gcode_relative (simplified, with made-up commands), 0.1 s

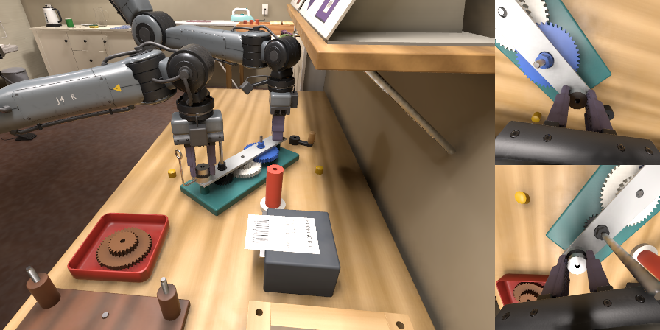R 417 -103 87, 0 0 -100, 96 26 0, 29. L 577 109 74, 0 0 -100, -7 100 0, 27. Base. Camera 559 -579 409, -8 84 -54, 100 9 0

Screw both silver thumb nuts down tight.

T1 G91 G1 X0.5 Y0.1 Z0.1 A0.0 B0.0 C-8.4 S19.8
T2 G91 G1 X0.0 Y0.0 Z0.0 A0.0 B0.1 C-9.2 S20.0
